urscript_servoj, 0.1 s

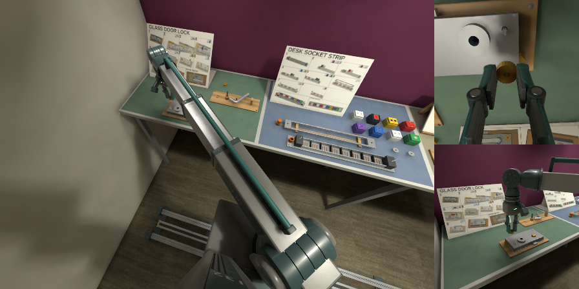R joints -49 94 192 192 0 -94 -130, 606 633 987, 0 0 -100, 2 100 0, 22. Torso joints 669. Camera 19 189 1642, 48 14 -86, 29 -96 0
servoj([-0.8502, 1.6367, 0.192, 0.192, -0.0009, -1.6334, -2.2724])
rq_move(196)
set_torso([0.669])

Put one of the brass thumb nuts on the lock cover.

servoj([-0.8785, 1.6236, 0.181, 0.181, 0.0001, -1.6203, -2.5318])
rq_move(254)
